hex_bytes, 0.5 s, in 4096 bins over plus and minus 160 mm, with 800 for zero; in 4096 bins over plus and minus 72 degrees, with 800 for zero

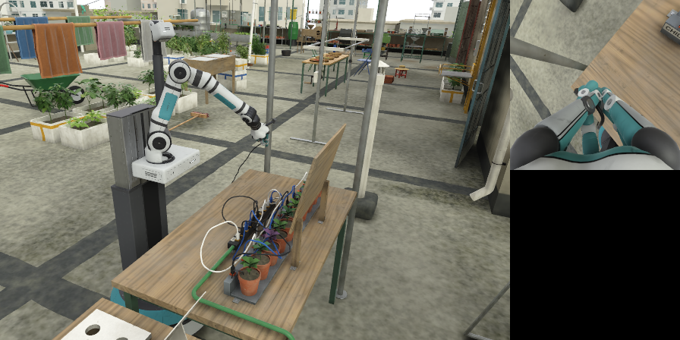R 87 715 2025, 42 77 48, -50 64 -58, 13, tips 0 9 142, 6 16 146, -11 12 143, -16 -7 146, 0 -5 148. Base. Camera 983, 1 40 92, 100 -3 0

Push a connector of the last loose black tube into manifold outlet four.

805692650800800800D37800800800800800800800800800800800800800800800800800800
